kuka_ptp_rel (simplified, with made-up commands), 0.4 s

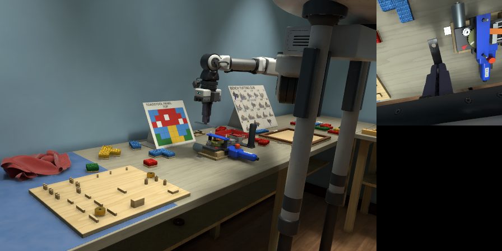R joints 62 98 -82 134 -79 89 68, 577 38 174, 0 1 -100, 9 -100 -1, 3. Torso joints 617. Base. Camera -254 925 397, 71 -68 -20, -68 -73 7

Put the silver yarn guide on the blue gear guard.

PTP_REL {A1 10.61, A2 -1.07, A3 0.26, A4 -3.88, A5 -0.50, A6 2.00, A7 -13.92}
GRIP(0.0)
